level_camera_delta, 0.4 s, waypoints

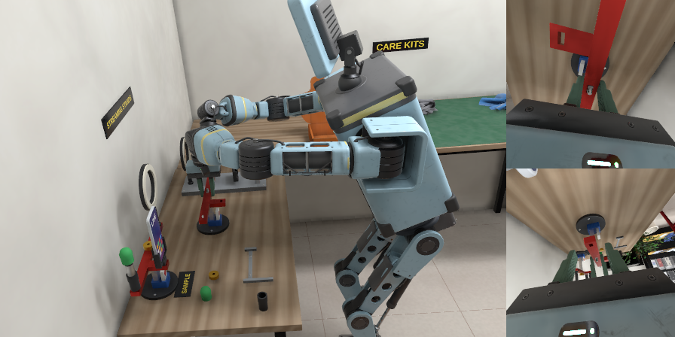R -226 724 1438, 0 77 -64, 100 0 -1, 52. L -227 758 1277, 0 100 1, -100 0 1, 26. Base. Camera 1703, -4 47 88, 100 9 0

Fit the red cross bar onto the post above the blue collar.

R501542464500499500486 L501503499499500500475 B500500500
